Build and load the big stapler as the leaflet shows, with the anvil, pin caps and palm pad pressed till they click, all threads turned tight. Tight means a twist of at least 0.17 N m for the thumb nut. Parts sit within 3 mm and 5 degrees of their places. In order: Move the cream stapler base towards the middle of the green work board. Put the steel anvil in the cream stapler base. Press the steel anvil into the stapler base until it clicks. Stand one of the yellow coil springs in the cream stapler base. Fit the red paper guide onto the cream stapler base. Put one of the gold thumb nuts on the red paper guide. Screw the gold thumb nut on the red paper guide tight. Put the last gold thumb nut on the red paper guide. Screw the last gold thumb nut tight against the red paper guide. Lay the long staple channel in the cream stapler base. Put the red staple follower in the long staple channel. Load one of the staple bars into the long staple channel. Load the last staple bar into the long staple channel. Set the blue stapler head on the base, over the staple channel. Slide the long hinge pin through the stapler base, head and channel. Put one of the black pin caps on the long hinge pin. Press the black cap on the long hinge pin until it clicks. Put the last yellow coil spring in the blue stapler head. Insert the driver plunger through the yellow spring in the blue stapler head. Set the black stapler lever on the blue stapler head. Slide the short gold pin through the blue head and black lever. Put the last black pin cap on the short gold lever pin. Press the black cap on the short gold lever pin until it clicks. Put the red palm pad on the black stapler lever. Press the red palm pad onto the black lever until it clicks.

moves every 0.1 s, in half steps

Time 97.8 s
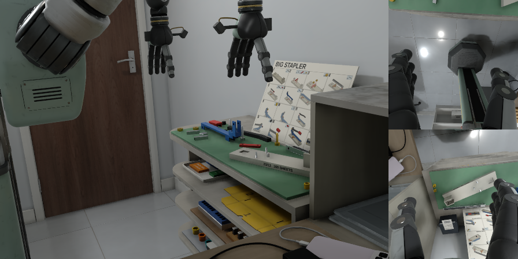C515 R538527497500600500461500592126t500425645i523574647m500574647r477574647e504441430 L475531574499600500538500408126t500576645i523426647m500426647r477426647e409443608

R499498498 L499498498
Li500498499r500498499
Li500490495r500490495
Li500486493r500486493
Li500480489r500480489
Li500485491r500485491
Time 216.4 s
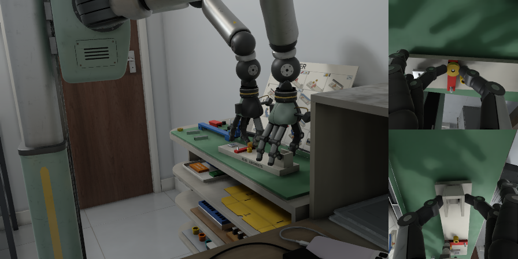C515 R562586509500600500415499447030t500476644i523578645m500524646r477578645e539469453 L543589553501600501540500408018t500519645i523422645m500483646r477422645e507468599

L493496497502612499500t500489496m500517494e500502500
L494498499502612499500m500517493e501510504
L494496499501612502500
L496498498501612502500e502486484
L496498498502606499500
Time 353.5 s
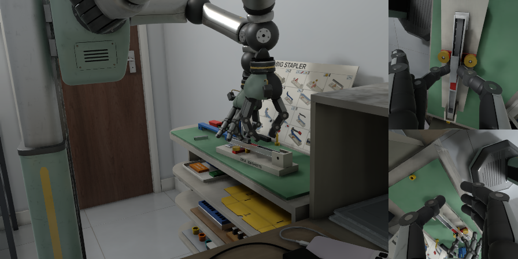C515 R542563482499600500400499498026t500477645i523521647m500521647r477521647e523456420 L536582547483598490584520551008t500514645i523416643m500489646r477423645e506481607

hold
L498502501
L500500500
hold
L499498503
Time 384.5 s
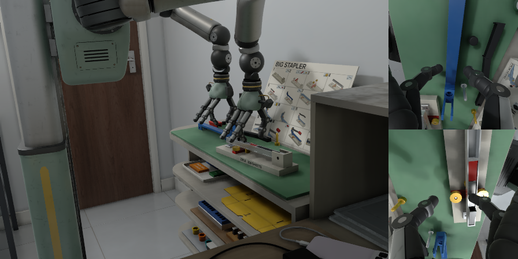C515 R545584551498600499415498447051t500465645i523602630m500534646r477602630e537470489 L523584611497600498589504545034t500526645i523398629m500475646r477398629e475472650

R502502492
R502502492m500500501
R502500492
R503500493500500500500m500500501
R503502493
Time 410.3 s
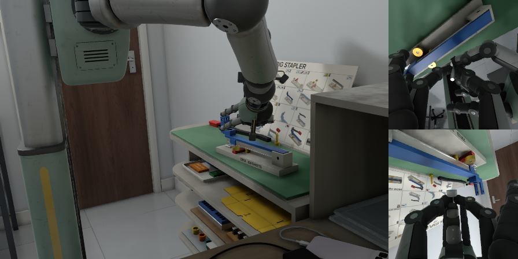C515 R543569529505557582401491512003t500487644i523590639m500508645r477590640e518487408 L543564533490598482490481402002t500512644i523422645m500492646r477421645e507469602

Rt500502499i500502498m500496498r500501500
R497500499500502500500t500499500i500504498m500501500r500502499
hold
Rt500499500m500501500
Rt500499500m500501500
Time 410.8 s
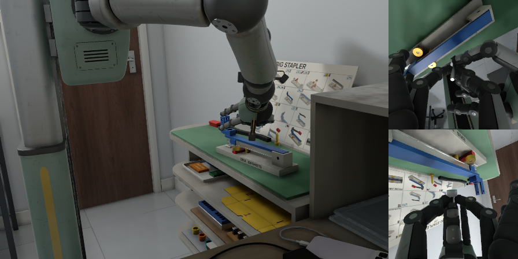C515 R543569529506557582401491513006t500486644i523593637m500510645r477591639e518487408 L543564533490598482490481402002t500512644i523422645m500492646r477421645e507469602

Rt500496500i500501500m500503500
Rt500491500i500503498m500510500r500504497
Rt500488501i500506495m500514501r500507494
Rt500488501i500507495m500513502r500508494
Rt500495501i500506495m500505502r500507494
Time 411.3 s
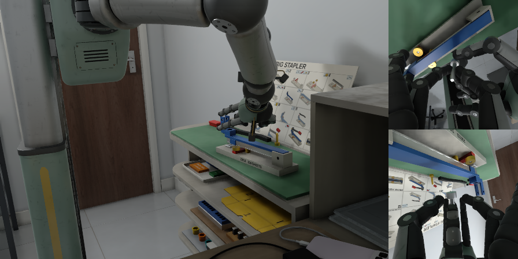C515 R543569529506557582401491513031t500474645i523600632m500523646r477598633e518488408 L543564533490598482490481402002t500512644i523422645m500492646r477421645e506469602

Rt500500501m500501501r500505496
Rt500502500i500502498r500503497
Rm500499500r500502498
hold
Ri500502498
hold
Rr500503498
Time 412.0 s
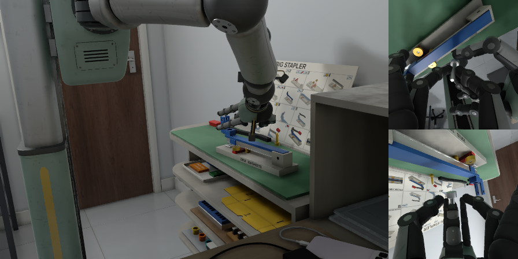C515 R543569529506557582401491513030t500475645i523601631m500523647r477599632e518488408 L543564533490598482490481402002t500512644i523422645m500492646r477421645e506469602

R498502501501498497500i500503497
R498506501r500504497
R500508500501498494500r500502498
R500506500503498493500
R500506500501500494500r500501499
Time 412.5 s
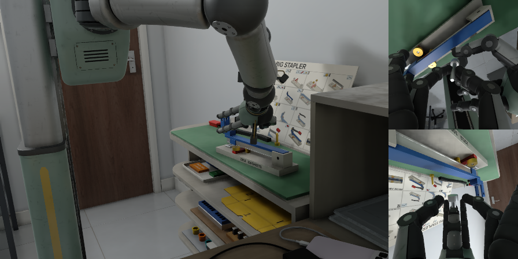C515 R543571529506556583401495511030t500475645i523601631m500523647r477601631e518489408 L543564533490598482490481402002t500512644i523422645m500492646r477421645e506469602

R498504501501500497500
hold
R498500501
hold
hold
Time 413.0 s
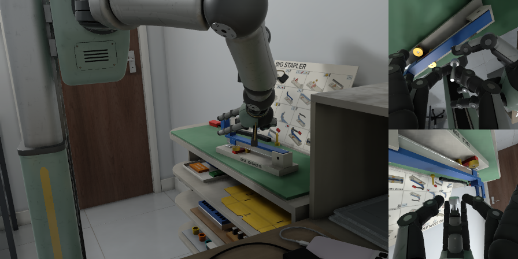C515 R543572529507556583401496511030t500475645i523601631m500523647r477601630e518489408 L543564533490598482490481402002t500512644i523422645m500492646r477421645e506469602

R495496503t500502500i500502498m500498500r500501499
Rt500505500m500494500
R497496502t500508500m500491500
Rt500511500m500489500
Rt500505500m500494500
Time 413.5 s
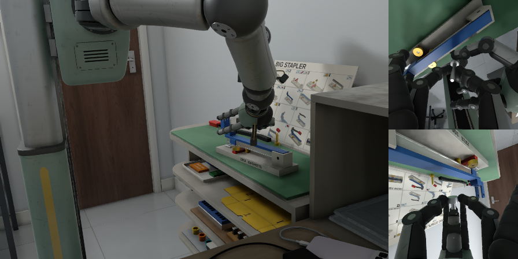C515 R543572529507556583401496511015t500483645i523600632m500515648r477601631e518489408 L543564533490598482490481402002t500512644i523422645m500492646r477421645e506469602

Rt500501500m500498499
Rt500504498i500502498m500490496r500501499
Rt500510496i500499501m500483492r500498502
Rt500514494i500495504m500478490r500494505
Ri500493505r500493506
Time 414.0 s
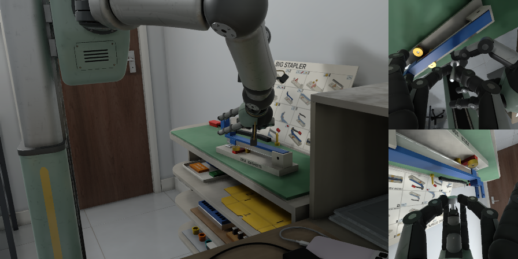C515 R543572529507556583401496511012t500483645i523596635m500513646r477597634e518489408 L543564533490598482490481402002t500512644i523422645m500492646r477421645e506469602

Rt500514494i500493505r500493506
Ri500493505r500494504
Ri500493504 Lt500491496m500515492r500501500
R496498501i500494504m500479490r500496502 Lt500497499m500505498
Ri500495503r500495503 Lt500501500m500499500r500499500
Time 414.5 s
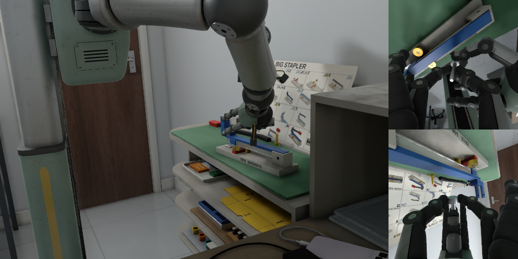C515 R543572529507556583401496511012t500484644i523587641m500513646r477589640e518489408 L543564533490598482490481402003t500512644i523422645m500491646r477422645e506469602

Ri500495503r500494503 Lr500499500
Ri500497501r500494503 Lt500501500
Lt500501500m500500499
R498498501i500498501r500495502 Lt500503500m500498500
Ri500496502r500495502 Lt500508500i500492496m500491500r500493496
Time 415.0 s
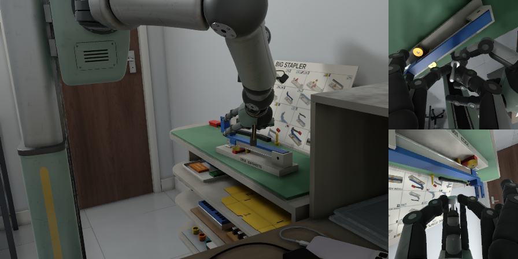C515 R543572529507556583401496511012t500484644i523582643m500513646r477580644e518489408 L543564533490598482490481402009t500515645i523422645m500489646r477420645e506469602

L498496501t500512500i500486492m500488500r500487493
L499478506t500510500i500486492r500483489
L501456509t500505500i500487492m500494500r500485489
L501432509i500490493r500491493
L507418510498502501500i500491494r500494495
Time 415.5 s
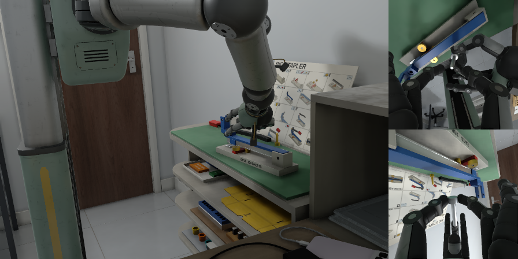C515 R543572529507556583401496511012t500484644i523579645m500513646r477578645e518489408 L543553535490598482490481402029t500525645i523403634m500478646r477401632e505464604

L533430524490504514500i500494495r500496497
L559462538482504524500
L560522537481504525500i500498498
L545574528484504520500
L520594516491502511500i500499499r500499499
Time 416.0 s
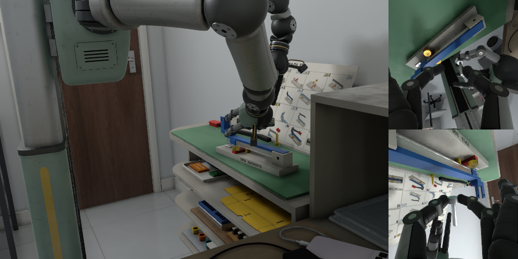C515 R543572529507556583401496511012t500484644i523579645m500513646r477578645e518489408 L556557542471591470492466406030t500525645i523398629m500477646r477398630e508466595

R494496499 L506586508
R487492487497500502500 L498564504
R477492472492502510500 L497542502
R463500459487504523500 L497522502
R454508456480506535500
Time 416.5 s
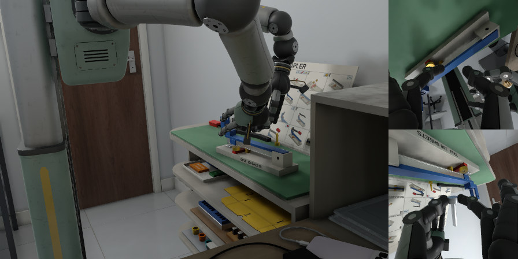C515 R537572522502562578402485514012t500484644i523579645m500513646r477578645e514487404 L556570542471591469492465407030t500525645i523398629m500477646r477399630e509476592

R453514452471510543500e502470499
R463516448466512549500e514470510
R476520446462514552500
R491524446459516551500
R505526449458516549500
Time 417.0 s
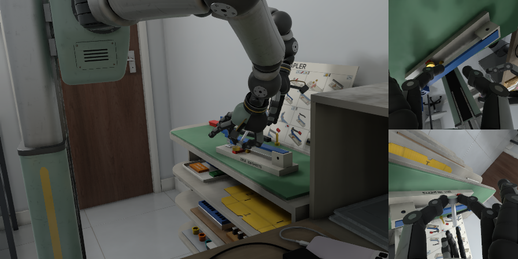C515 R530578507478580556421452537012t500484644i523579645m500513646r477578645e517481406 L556570542472591469492465407030t500525645i523398629m500477646r477399630e509476592

R517526453456518549500
R534524465453518548500
R549522480454518543500e572488608
R556522494458516535500
R552524502466512528500
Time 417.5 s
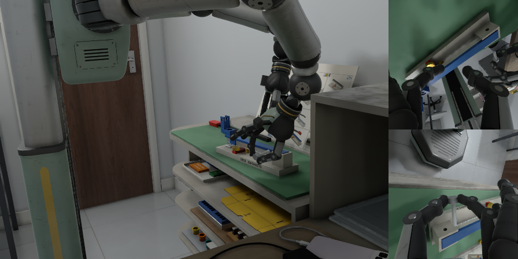C515 R542584500452583529450447568012t500484644i523579645m500513646r477578645e532478429 L557570543472591469492465407030t500525645i523398629m500477646r477399630e509476592

R529530504479506516500
R511530502490502507500
R498518501
hold
hold
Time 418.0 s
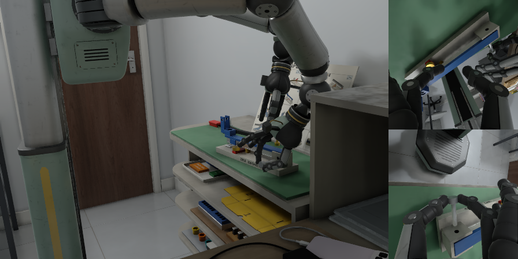C515 R544590500448582524454449573012t500484644i523579645m500513646r477578645e537482440 L556570542472591469492465407030t500525645i523398629m500477646r477399630e509476592

R498500501
hold
hold
hold
L493498500
hold
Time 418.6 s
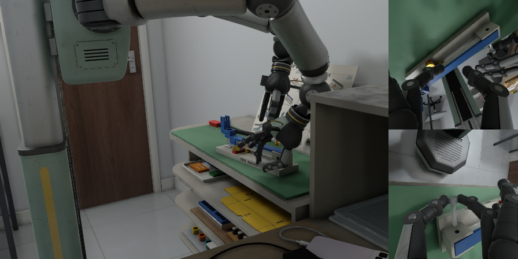C515 R544590500448582524454449573012t500484644i523579645m500513646r477578645e537482440 L556570542472591469492465407030t500525645i523398629m500477646r477399630e509476592

hold
hold
R499494503501502497500
R501492504502504496500 L497498502
R502494506502504496500
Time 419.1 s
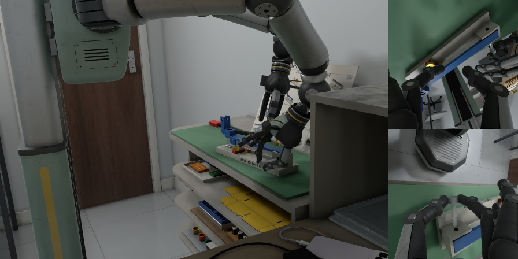C515 R545589500450583526454449573012t500484644i523579645m500513646r477578645e536482439 L556570542472591469492465407030t500525645i523398629m500477646r477399630e509476592

R502496506501504497500
R499496503
hold
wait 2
R497498502499500498500
hold
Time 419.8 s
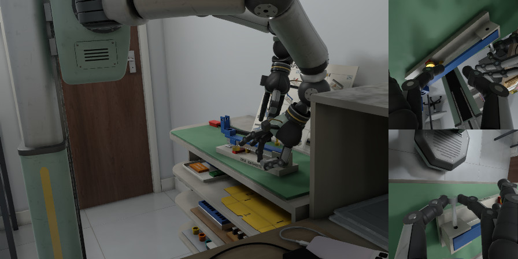C515 R545589501451583527455450574012t500484644i523579645m500513646r477578645e536482438 L556570542472591469492465407030t500525645i523398629m500477646r477399630e509476592

R499498503
R502498503
R506498506
R506498506
R504498507
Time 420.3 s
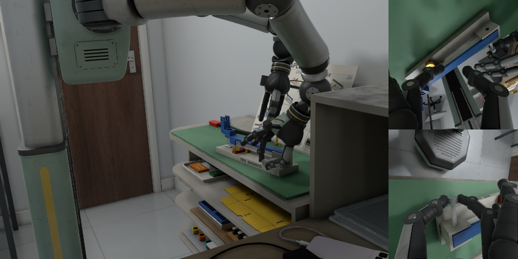C515 R547589502452583527455450574012t500484644i523579645m500513646r477578645e536482439 L556570542472591469492465407030t500525645i523398629m500477646r477399630e509476592

R504498507
R504498507
R506498506
R506498506
R506498506
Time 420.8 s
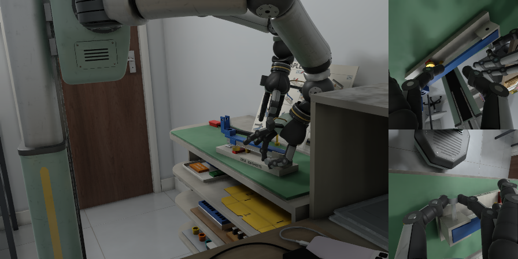C515 R549589503452583527455450574012t500484644i523579645m500513646r477578645e537482441 L556570542472591469492465407030t500525645i523398629m500477646r477399630e509476592

R504498507
R504498507
R506498506
R506498506
R504498507
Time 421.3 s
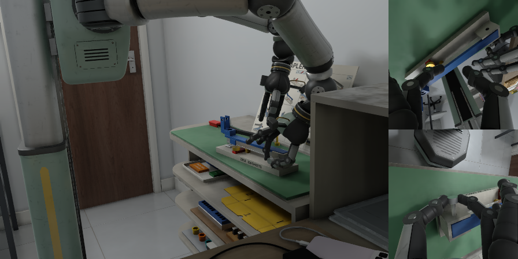C515 R551589505452583527455450574012t500484644i523579645m500513646r477578645e538482444 L556570542472591469492465407030t500525645i523398629m500477646r477399630e509476592

R504498507
R506498506
R506498506
R503498505
R503498505
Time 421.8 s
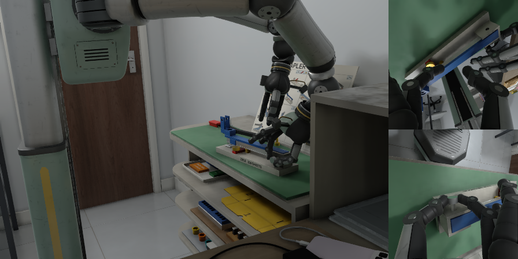C515 R553589506452583526455450574012t500484644i523579645m500513646r477578645e538482446 L556570542472591469492465407030t500525645i523398629m500477646r477399630e509476592

hold
hold
hold
Rt500507498m500489496 L489492517503498501500t500499500m500502500r500499499
Rt500499500m500499500 L484488537506492501500t500495499i500502502m500508498r500501500
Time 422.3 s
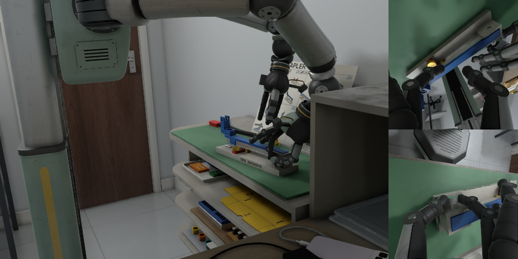C515 R554589506452583527455450574013t500483645i523579645m500514647r477578645e539483447 L555569545472591470493467406028t500524645i523398629m500478646r477399631e509475593

Rm500501500 L474498563510484501500t500499500i500500501m500502500r500499499
Rt500499500 L466510583514478500500m500498500r500497497
Rt500499500 L463516599519470499500m500496501r500497498
Rt500499500m500500499 L460518606521464498500r500496496
Rt500495500i500502499m500505500r500502499 L457518605523460499500i500498498r500497497
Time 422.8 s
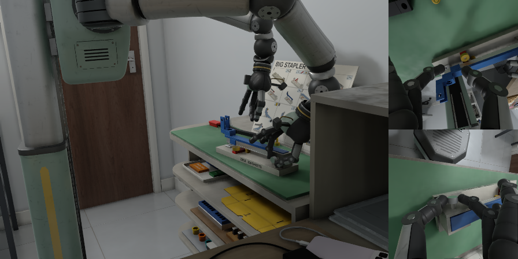C515 R553589506452583526455450574016t500481645i523579645m500515647r477578645e538483447 L548572566478595477515480403027t500523645i523399631m500478646r477399631e502474617

R499494498t500493500i500512493m500508500r500512494 L459518604523458499500r500498498
R501480490t500494500i500514492r500517491 L461518600524456496500
R503462479497500495500t500498500i500515490m500503500r500514492 L460520603523454494500
R487450463491500482500i500513491r500512491 L459518601522456493500
R471440449483500468500i500510492r500509493e470436422 L457520605521456491500
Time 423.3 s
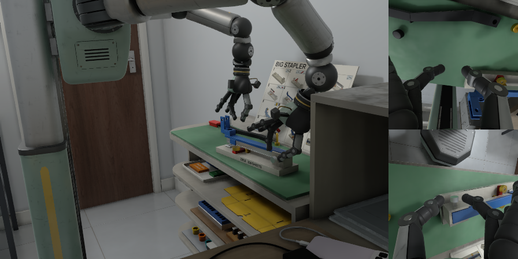C515 R553581500459589522451458576029t500476645i523598633m500522647r477596634e537477440 L537578597490599492557499418027t500523645i523399631m500478646r477397629e488475638

R459436438477500458500r500507494e459430417 L459520604518458491500
R455436436473500453500i500502498e456438426 L459520604516462492500e445504551
R457442442476500456500i500504496r500501499e460450443 L463518596513468494500
R464450449480500463500i500504496r500504496 L470518585510476493500
R472462461486498476500r500504496 L481524554507486496500
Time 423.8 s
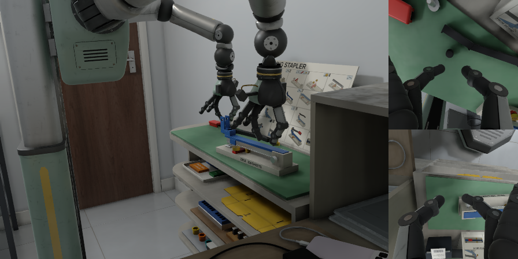C515 R544567486494600505442493581029t500476645i523599633m500522647r477600632e525462420 L528583621498600502578503437027t500523645i523399631m500478646r477397629e473477652

R480474473491498487500 L491528526503494498500
R490488485495500496500r500503498 L498518508
R496496493 L498506501
Ri500504496r500503497
R497498499500500500500 L497498499
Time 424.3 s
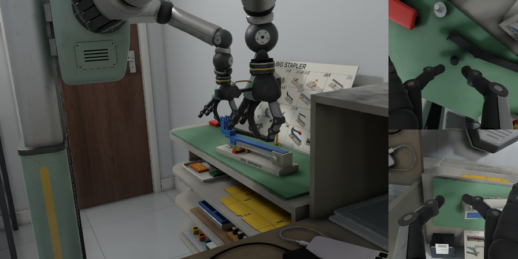C515 R542563482500600500442500581029t500476645i523598633m500522647r477602629e523460418 L527587625498600503579503439027t500523645i523399631m500478646r477397629e471479653

hold
Ri500506494
L499498498
L501498497
Ri500504496
hold
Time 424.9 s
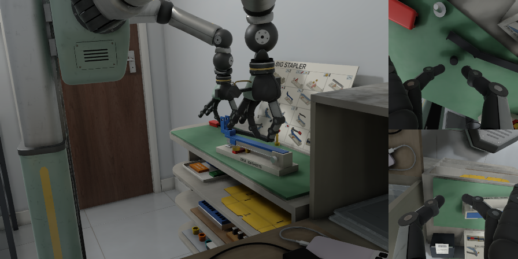C515 R542563482500600500442500581029t500476645i523599632m500522647r477603629e523460418 L527587624498600503579503439027t500523645i523399631m500478646r477397629e472479653

hold
L499508498500498500500
L499520498498498501500
Ri500504496 L497530499
L497534499
